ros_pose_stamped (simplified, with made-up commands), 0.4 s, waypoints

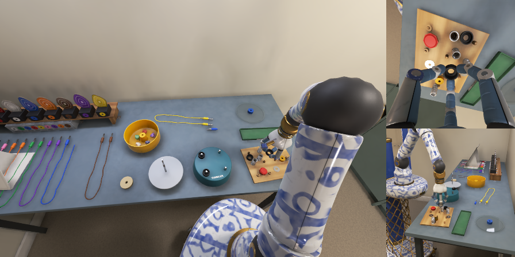R 486 -43 90, 1 1 -100, 96 27 1, 26, tips 0 -20 146, 19 11 146, -19 11 146. Base. Head 19 52. Camera 12 175 753, 58 20 -79, 32 -95 0
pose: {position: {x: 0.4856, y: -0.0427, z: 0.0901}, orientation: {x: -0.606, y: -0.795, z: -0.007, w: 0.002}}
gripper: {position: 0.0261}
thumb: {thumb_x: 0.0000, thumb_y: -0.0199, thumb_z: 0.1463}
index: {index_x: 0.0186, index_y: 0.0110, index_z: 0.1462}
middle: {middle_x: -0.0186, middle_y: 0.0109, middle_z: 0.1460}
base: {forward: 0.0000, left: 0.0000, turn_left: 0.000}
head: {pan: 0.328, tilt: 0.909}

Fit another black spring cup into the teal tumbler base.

pose: {position: {x: 0.4549, y: 0.0611, z: 0.1474}, orientation: {x: -0.606, y: -0.795, z: -0.003, w: 0.004}}
gripper: {position: 0.0122}
thumb: {thumb_x: 0.0000, thumb_y: -0.0123, thumb_z: 0.1430}
index: {index_x: 0.0085, index_y: 0.0047, index_z: 0.1413}
middle: {middle_x: -0.0089, middle_y: 0.0053, middle_z: 0.1416}
base: {forward: 0.0000, left: 0.0001, turn_left: 0.000}
